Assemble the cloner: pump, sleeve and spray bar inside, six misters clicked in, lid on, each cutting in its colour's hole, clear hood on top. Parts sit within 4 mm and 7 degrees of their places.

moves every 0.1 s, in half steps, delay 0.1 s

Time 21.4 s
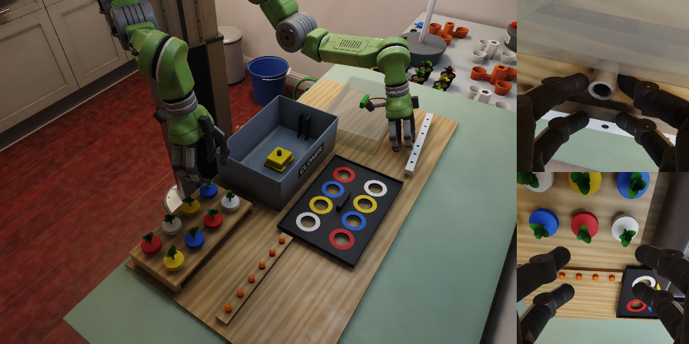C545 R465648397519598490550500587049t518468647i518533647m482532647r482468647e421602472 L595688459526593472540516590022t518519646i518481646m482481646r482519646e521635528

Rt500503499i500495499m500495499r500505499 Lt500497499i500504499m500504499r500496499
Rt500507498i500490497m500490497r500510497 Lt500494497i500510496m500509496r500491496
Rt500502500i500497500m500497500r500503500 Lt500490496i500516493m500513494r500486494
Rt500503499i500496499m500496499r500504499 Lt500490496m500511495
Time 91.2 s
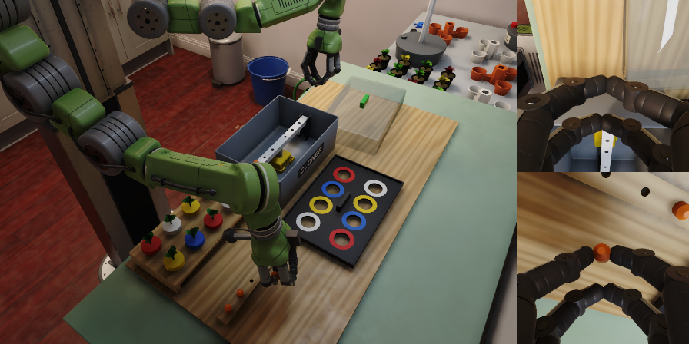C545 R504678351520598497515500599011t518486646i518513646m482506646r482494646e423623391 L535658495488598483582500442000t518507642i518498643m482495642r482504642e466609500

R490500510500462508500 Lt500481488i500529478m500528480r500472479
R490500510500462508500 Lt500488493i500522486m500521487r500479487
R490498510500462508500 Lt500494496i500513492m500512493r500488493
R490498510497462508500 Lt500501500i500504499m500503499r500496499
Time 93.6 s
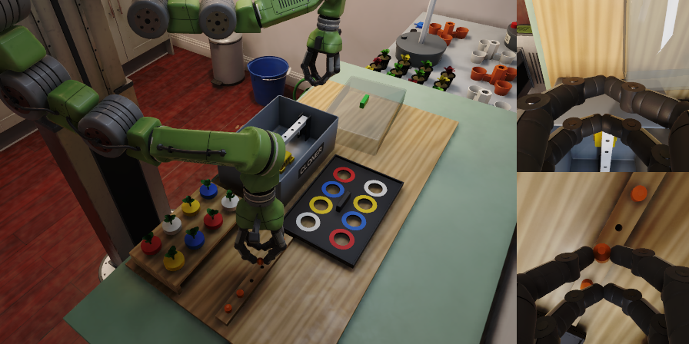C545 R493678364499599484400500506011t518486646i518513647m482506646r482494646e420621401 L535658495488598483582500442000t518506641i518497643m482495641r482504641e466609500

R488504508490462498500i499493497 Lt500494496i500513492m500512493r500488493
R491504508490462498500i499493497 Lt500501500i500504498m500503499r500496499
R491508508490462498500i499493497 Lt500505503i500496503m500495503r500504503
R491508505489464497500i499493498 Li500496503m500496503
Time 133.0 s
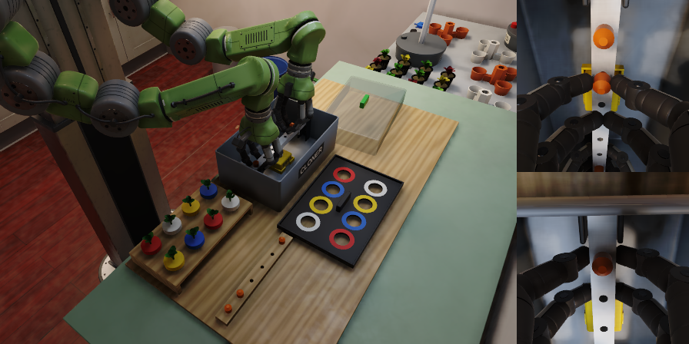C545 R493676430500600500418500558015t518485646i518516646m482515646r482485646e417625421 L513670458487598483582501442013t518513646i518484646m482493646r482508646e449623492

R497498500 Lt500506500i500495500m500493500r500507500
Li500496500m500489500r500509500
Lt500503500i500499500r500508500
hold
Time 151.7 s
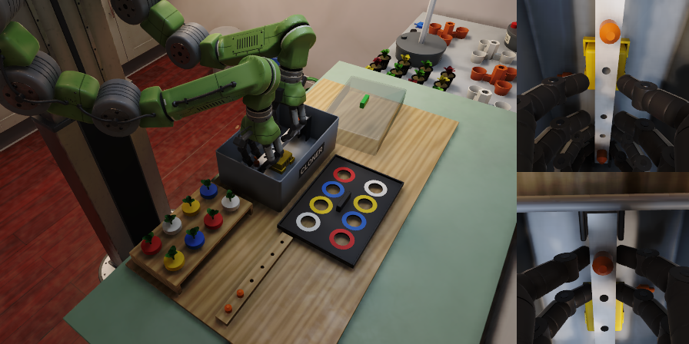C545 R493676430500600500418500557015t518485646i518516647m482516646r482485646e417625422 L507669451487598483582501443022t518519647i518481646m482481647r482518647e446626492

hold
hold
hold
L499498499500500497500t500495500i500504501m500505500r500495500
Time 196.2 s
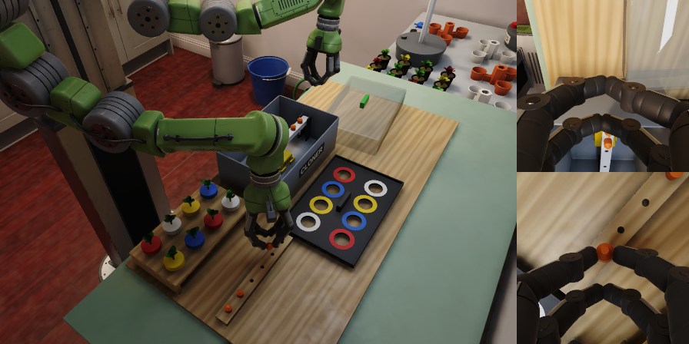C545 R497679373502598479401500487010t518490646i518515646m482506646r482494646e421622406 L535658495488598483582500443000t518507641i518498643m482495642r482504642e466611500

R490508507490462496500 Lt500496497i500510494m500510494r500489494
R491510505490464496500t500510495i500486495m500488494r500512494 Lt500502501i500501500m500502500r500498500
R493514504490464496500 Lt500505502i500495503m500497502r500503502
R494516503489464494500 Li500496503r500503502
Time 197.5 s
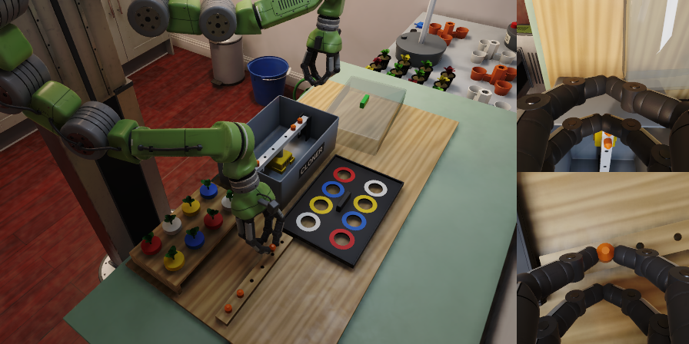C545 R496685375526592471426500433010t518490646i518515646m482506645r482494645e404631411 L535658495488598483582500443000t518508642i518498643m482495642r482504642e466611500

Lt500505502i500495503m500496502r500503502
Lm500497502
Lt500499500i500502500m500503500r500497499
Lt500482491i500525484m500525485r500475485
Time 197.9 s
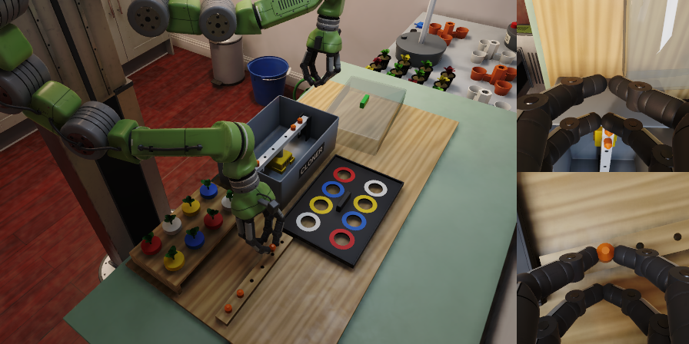C545 R496685375526592471426500433010t518490646i518515646m482506645r482494645e404631411 L535658495488598483582500443002t518512643i518494645m482491644r482507644e466611500

Lt500469480i500540465m500541467r500460467
Lt500471480i500537465m500540466r500461466
Lt500478486i500530475m500532475r500468475
Lt500485491i500523483m500525483r500476483
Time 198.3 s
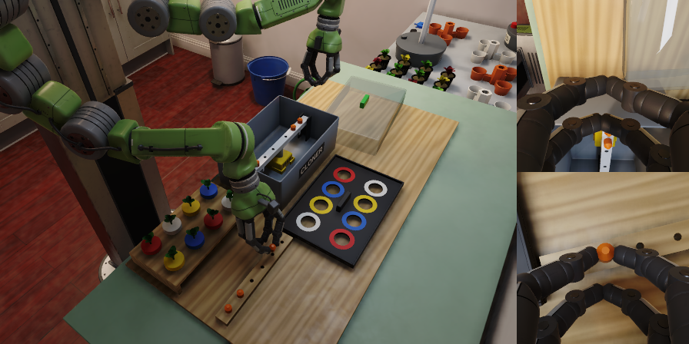C545 R496685375526592471426500433010t518490646i518515646m482506645r482494645e404631410 L535658495488598483582500443000t518507642i518498643m482494642r482504642e466611500

Lt500492495i500515490m500516490r500484490
Lt500498499i500506497m500507496r500493496
Lt500504502i500497502m500498501r500502501
Lt500505502i500496503m500497502r500503502
hold
Lt500488495i500516491m500516491r500485491
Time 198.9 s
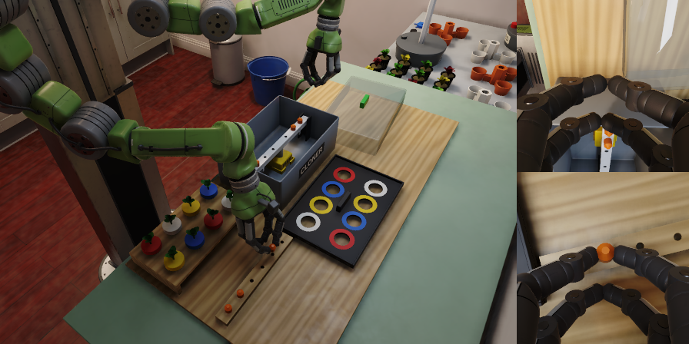C545 R496685375526592471426500433010t518490646i518515646m482506645r482494645e404631410 L535658495488598483582500443002t518512643i518495645m482491644r482507644e466611500

Lt500473485i500535472m500535474r500466474
Lt500468477i500540460m500541462r500460462
Lt500476484i500534471m500534473r500467473
Lt500482489i500527480m500526482r500474482
Lt500489493i500519487m500518489r500482489
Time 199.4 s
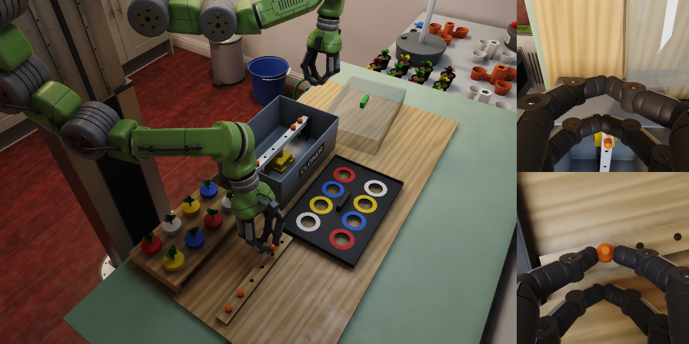C545 R496685375526592471426500433010t518490646i518515646m482506645r482494645e404631410 L535658495488598483582500443000t518507641i518498643m482494641r482504641e466611500

Lt500496497i500510494m500510495r500490495
Lt500502501i500501500m500502501r500499501
Lt500505502i500495503m500497503r500504503
Li500496503
Lt500501501i500500501m500501500r500499500
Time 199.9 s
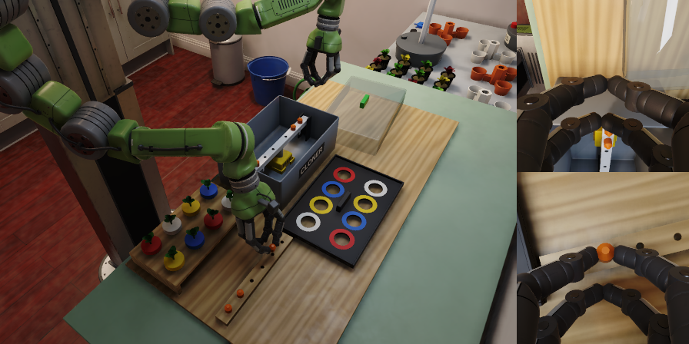C545 R496685375526592471426500433010t518490646i518515646m482506645r482494645e404631410 L535658495488598483582500443001t518512643i518495645m482492644r482507644e466611500

Lt500483492i500523485m500523486r500477486
Lt500469481i500540466m500540468r500460468
Lt500470479i500539463m500540464r500460464
Lt500477484i500532473m500533474r500467474
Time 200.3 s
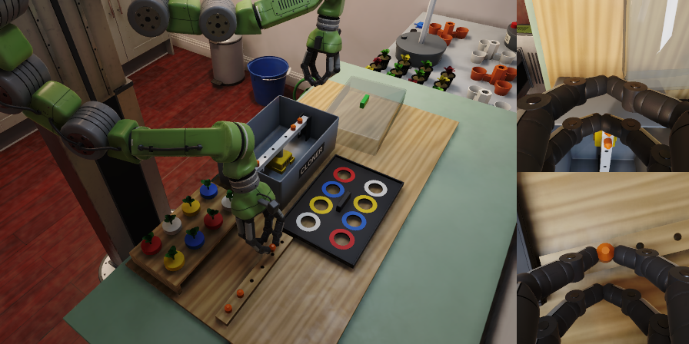C545 R496685375526592471426500433010t518490646i518515646m482506645r482494645e404631410 L535658495488598483582500443000t518507642i518498643m482495642r482504642e466611500

Lt500484489i500525481m500526482r500475482
Lt500490494i500517489m500518489r500483489
Lt500497498i500508495m500509495r500491495
Lt500503502i500499502m500500501r500500501
Lt500505502i500496503m500497502r500503502
Lr500503502
Lt500493497i500510495m500510495r500491495
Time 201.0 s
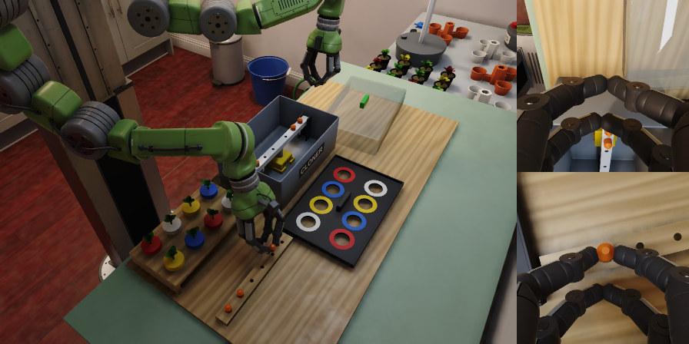C545 R496685375526592471426500433010t518490646i518515646m482506645r482494645e404631410 L535658495488598483582500443000t518511643i518496645m482492644r482506643e466611500

Lt500477488i500531478m500530479r500470479
Lt500467478i500541460m500541462r500459462
Lt500475484i500534471m500534473r500466473
Lt500483489i500527480m500526482r500474482
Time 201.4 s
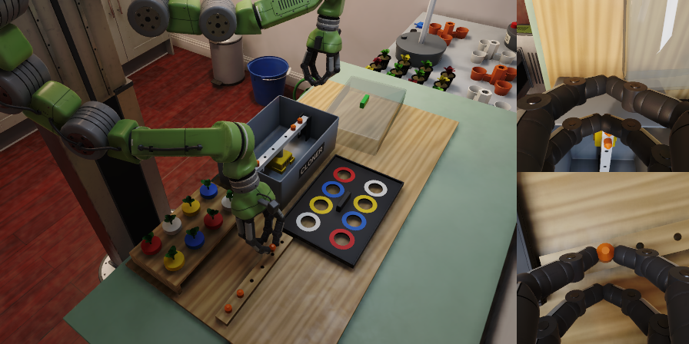C545 R496685375526592471426500433010t518490646i518515646m482506645r482494645e404631410 L535658495488598483582500443000t518508642i518498643m482495642r482504642e466611500

Lt500489493i500519487m500518489r500482489
Lt500496497i500510494m500510495r500490495
Lt500503501i500501500m500501501r500499501
Lt500505503i500496503m500497503r500504503
Lt500504502r500503502
hold
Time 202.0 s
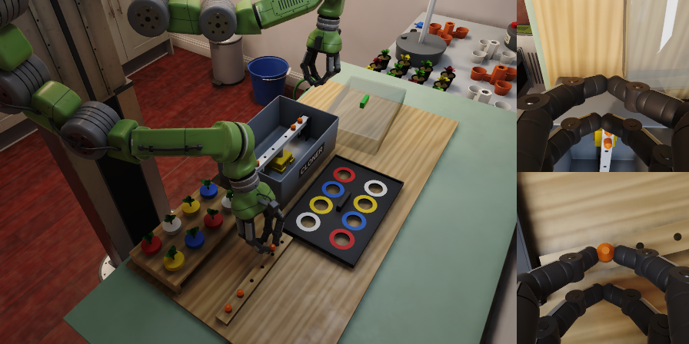C545 R496685375526592471426500433010t518490646i518515646m482506645r482494645e404631410 L535658495488598483582500443000t518510642i518497644m482493643r482506643e466611500

Lt500484492i500521486m500522487r500478487
Lt500470482i500539468m500539470r500461470
Lt500468477i500540460m500542461r500458461
Lt500476483i500534470m500536471r500465471
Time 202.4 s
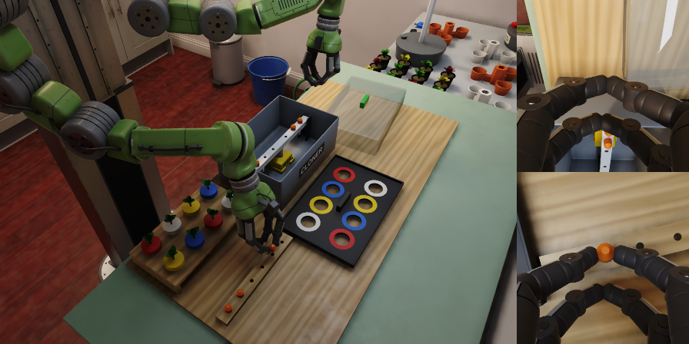C545 R496685375526592471426500433010t518490646i518515646m482506645r482494645e404631410 L535658495488598483582500443000t518508642i518498643m482494643r482504642e466611500

Lt500482488i500527479m500529479r500473480
Lt500489493i500520487m500521487r500481488
Lt500496497i500511493m500512493r500489494
Lt500502501i500502500m500503499r500498500
Lt500505502i500496503m500497502r500504502
R497502500 Lt500504502
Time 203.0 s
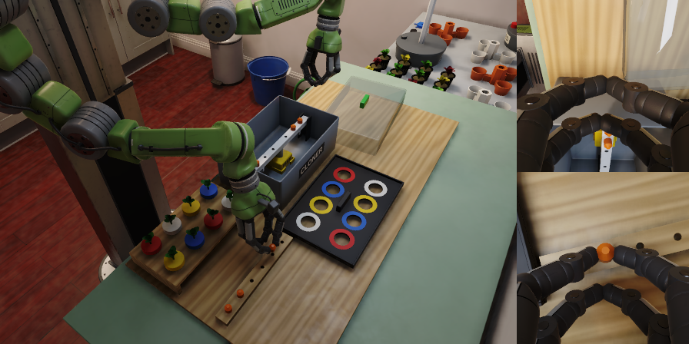C545 R496685375526592471426500433010t518490646i518515646m482506645r482494645e404631410 L535658495488598483582500443000t518509642i518497643m482493643r482505642e466611500

R497510500 Lt500501501i500500501m500501500r500499500
R499516501 Lt500483492i500523485m500523486r500477486
R501518501 Lt500470481i500539466m500540468r500461468
R500518500 Lt500469478i500540461m500542462r500459462
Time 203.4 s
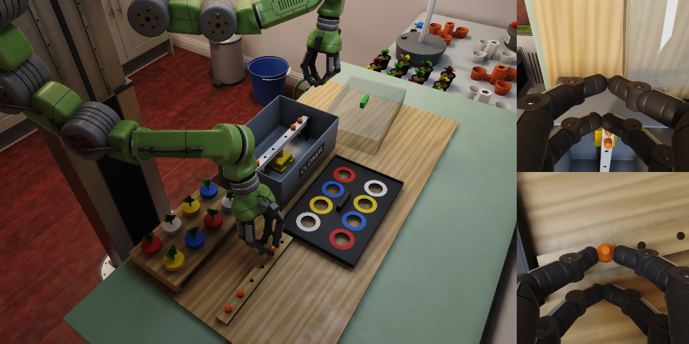C545 R496687375526592471426500433010t518490646i518515646m482506645r482494645e404631411 L535658495488598483582500443000t518509643i518498644m482494643r482505643e466611500

R497516500 Lt500476483i500533471m500535472r500466472
R497510500 Lt500483489i500526480m500527480r500474481
R497504500 Lt500489494i500519488m500520488r500482489
Lt500496498i500510494m500511494r500490495
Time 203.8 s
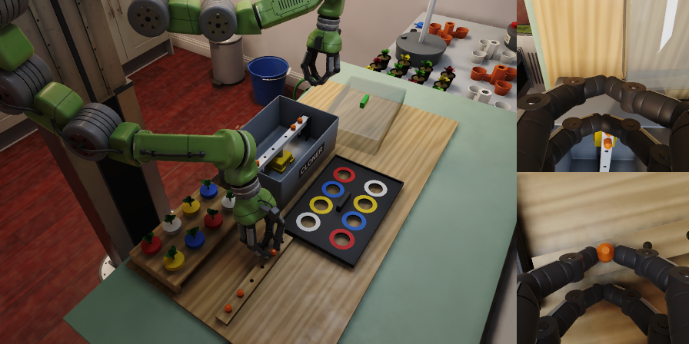C545 R496690375526592471426500433010t518490646i518515646m482506645r482494645e404632411 L535658495488598483582500443000t518507641i518498643m482494642r482503641e466611500

Lt500502501i500501500m500502500r500499500
Lt500505502i500496502m500497502r500504502
Li500496502r500503502
Lt500499500i500502499m500503499r500497499
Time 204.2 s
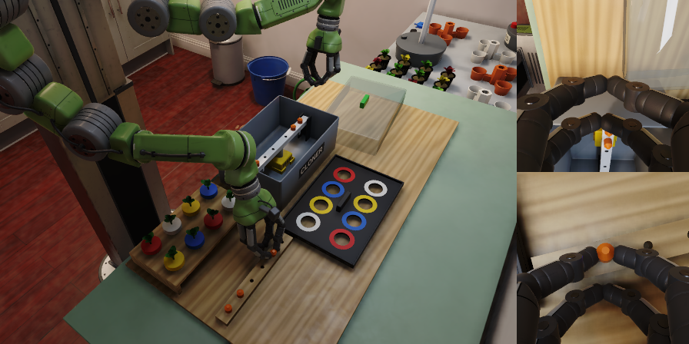C545 R496690375526592471426500433010t518490646i518515646m482506645r482494645e404632411 L535658495488598483582500443000t518510643i518496644m482492644r482506643e466611500

Lt500482491i500524484m500525484r500475484
Lt500469481i500540466m500540467r500460467
Lt500472480i500538466m500539466r500461466
R497500500 Lt500479486i500531476m500532476r500469476
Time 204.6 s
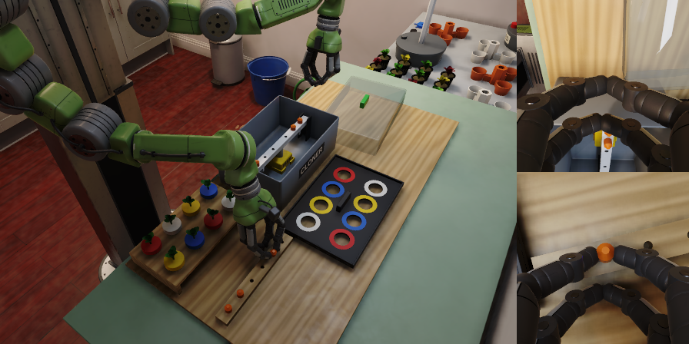C545 R496690375526592471426500433010t518490646i518515646m482506645r482494645e404632411 L535658495488598483582500443000t518507642i518498643m482494642r482504642e466611500

Lt500485491i500524484m500525484r500476484
Lt500492495i500516491m500516491r500485491
Lt500498499i500507497m500507497r500493497
Lt500504502i500497503m500498502r500502502
Lt500504502i500495503m500497502r500503502
Li500496502
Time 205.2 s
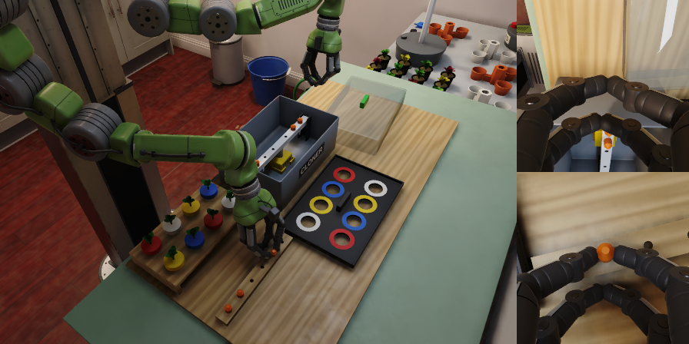C545 R496691375526592471426500433010t518490646i518515646m482505645r482494645e404632411 L535658495488598483582500443000t518510643i518497644m482493643r482505643e466611500

Lt500493497i500510495m500510495r500491495
Lt500477487i500531477m500530479r500470479
Lt500468477i500542460m500542462r500459462
Lt500473481i500536467m500537468r500464468
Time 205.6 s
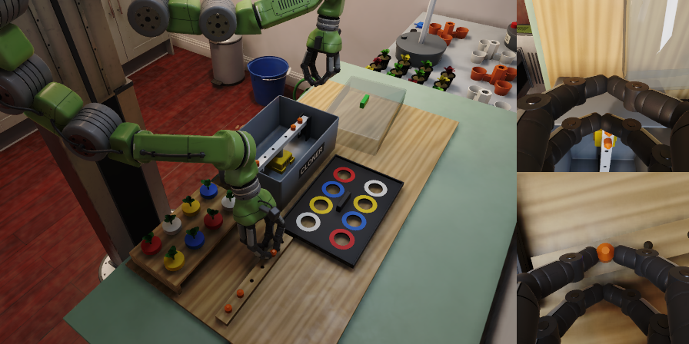C545 R496691375526592471426500433010t518490646i518515646m482505645r482494645e404632411 L535658495488598483582500443000t518508642i518498643m482494643r482504642e466611500

Lt500480487i500529477m500530478r500472478
Lt500487492i500522485m500522486r500479487
Lt500493496i500514492m500514492r500487493
Lt500500499i500505498m500506498r500495499
Lt500505502i500495502m500497502r500504503
Lt500504502i500495502m500497502
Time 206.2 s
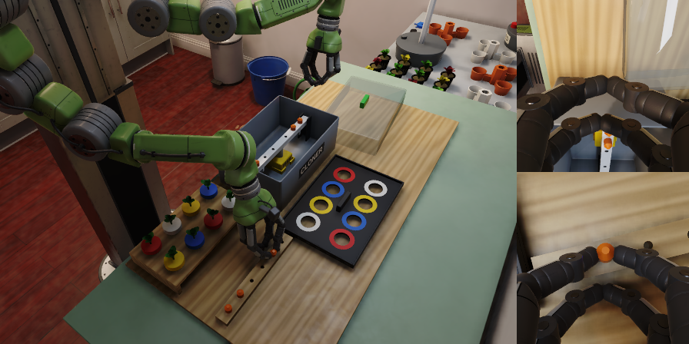C545 R496691375526592471426500433010t518490646i518515646m482505645r482494645e404632411 L535658495488598483582500443000t518510642i518497643m482493643r482505642e466611500

Li500496502
Lt500489496i500515492m500516492r500485492
Lt500474486i500535475m500535476r500466476
Rt500505498i500492497m500493497r500507497 L492500488501500499500t500478487i500530477m500531478r500470478
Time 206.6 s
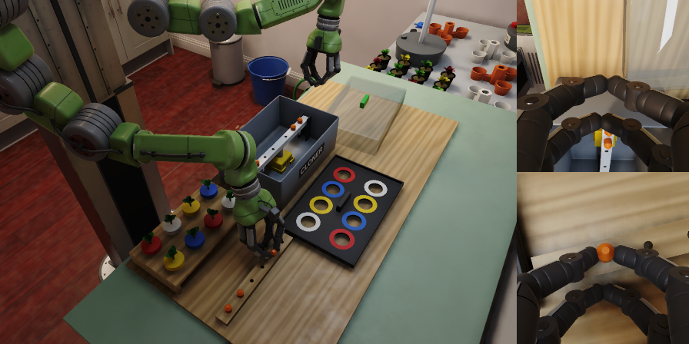C545 R496691375526592471426500433010t518490646i518515646m482505645r482494645e404632411 L535658495488598483582500443000t518509642i518498643m482494643r482505643e466611500

R497498500t500501500i500499500m500499500r500501500e501502499 L478502466506502497500t500494496i500511492m500512492r500488492e475502485
Rt500499500i500501500m500501500r500499500 L463504441510502493500t500514502i500485503m500487502r500514502e457508478
Rt500499500i500501500m500501500r500498500 L452508421513500490500t500522503i500473505m500476504r500526504
Rt500498500i500502500m500502500r500498500 L445512411514500489500
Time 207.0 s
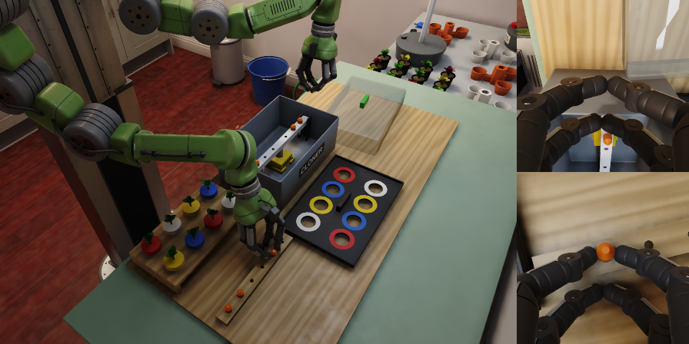C545 R496690376526592471426500433013t518488646i518517647m482507646r482493646e404633411 L530659487492599488582500442007t518515643i518492644m482490643r482509643e461612497

R499498499t500498500i500502500m500503500r500497500 L443518408514502489500t500509502i500485503m500487503r500514503
R499486499t500492500i500508500m500512500r500488500 L450528418512502492500t500500501i500496500m500497501r500503501
R497462497501504501500t500492500m500514501r500486501 L462540437509500495500i500501499m500501500r500499500
R495452491506512503500i500504500 L475540460506500497500t500497500i500502499m500502500r500497500
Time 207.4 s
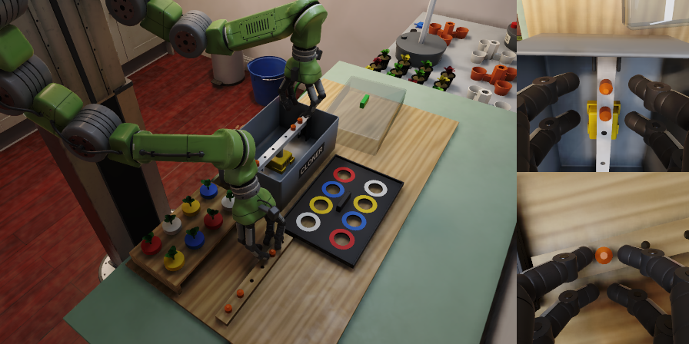C545 R496689375526592471425500433023t518483647i518522647m482514646r482486646e404633410 L520664469499600498581500442039t518528646i518473648m482472647r482528647e450618493

R492466483510524507500t500497500i500499500 L488526481501500499500i500502500m500502500
R488484476514530512500r500498500 L496512496t500498501m500502500r500498500
R487490471515534510500i500498500 Li500502500m500502500r500498500
R487494471517534509500
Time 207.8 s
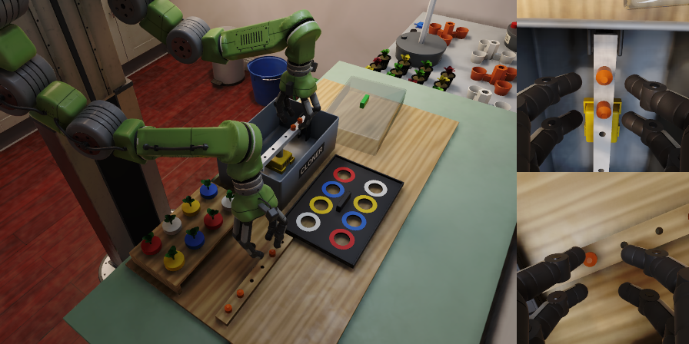C545 R494683371516596475415500447029t518478647i518523647m482522647r482478647e409629408 L518669466500600500581500442035t518525646i518475647m482474647r482526647e447622492

R485496473517534509500 Lt500499500
R484496471518534507500 Lm500501500r500499500
R484496471517534506500 Lt500499500
R484498474518532505500 Lt500499500i500501500m500501500r500499500
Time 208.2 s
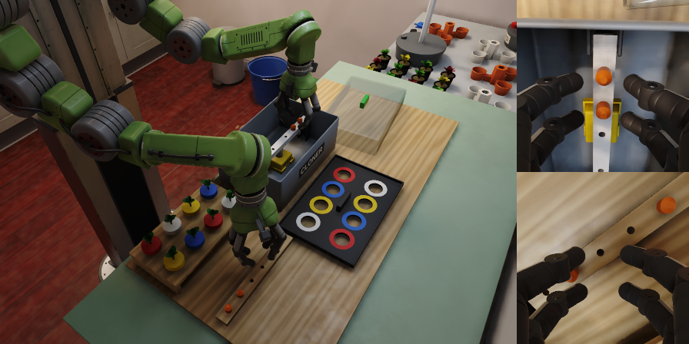C545 R491682366505599485405500470028t518478647i518522647m482522647r482478646e415625403 L518669465500600500581500442033t518524647i518476647m482476647r482524646e447622492

R484498474518532505500 Lm500501500
R484498471520534503500
R484498471518534502500
R484498471518534499500
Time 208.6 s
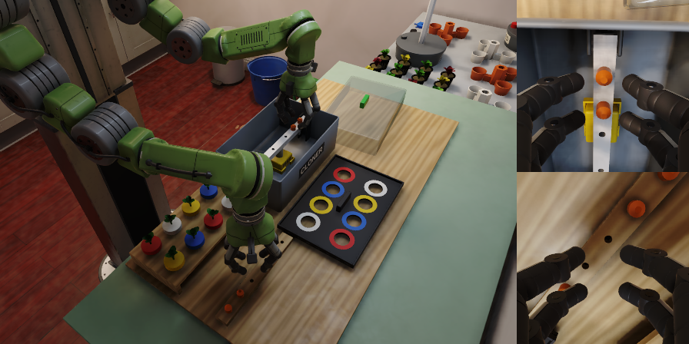C545 R488682360500600498400500494028t518478647i518522647m482522647r482478646e418622397 L518669465500600500581500442031t518523647i518477647m482477647r482523646e447622492

R484496471518534499500
R482498473520534498500
R482498473518532496500
R484502474516530496500
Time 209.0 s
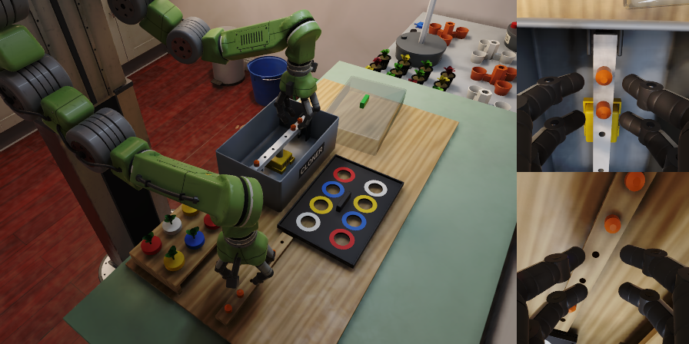C545 R485682355502599510401500516028t518478647i518522647m482522647r482478646e419621390 L518669465500600500581500442031t518523647i518477647m482477647r482523646e447622492

R486506480513526496500
R490514487509518497500
R494524494
R497526500
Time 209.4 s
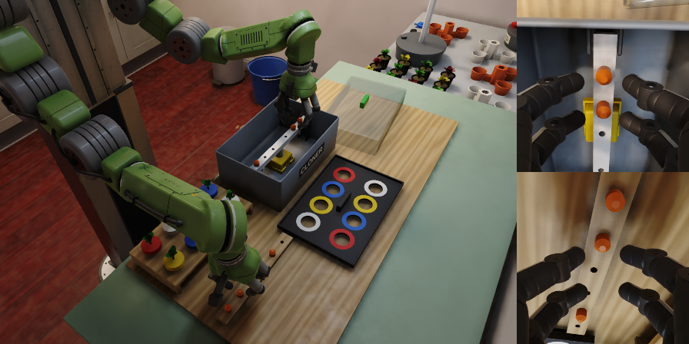C545 R483684351507598519406500534028t518478647i518522647m482522647r482478646e417621386 L518669465500600500581500442031t518523647i518477647m482477647r482523646e447622492

R497522503
R499512501
R499504501
hold
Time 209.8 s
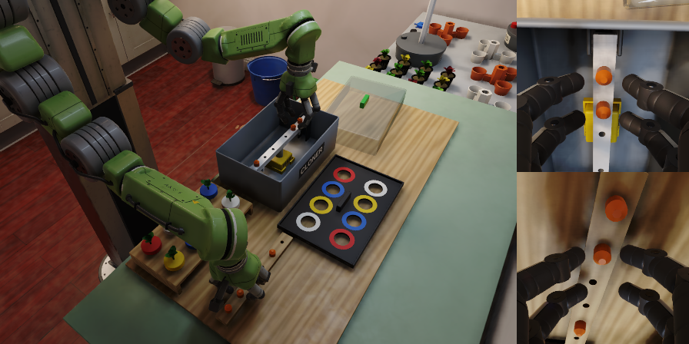C545 R483688351507598519406500534028t518478647i518522647m482522647r482478646e417623386 L518669465500600500581500442031t518523647i518477647m482477647r482523646e447622492

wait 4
R500500503 L500498503
hold
hold
hold
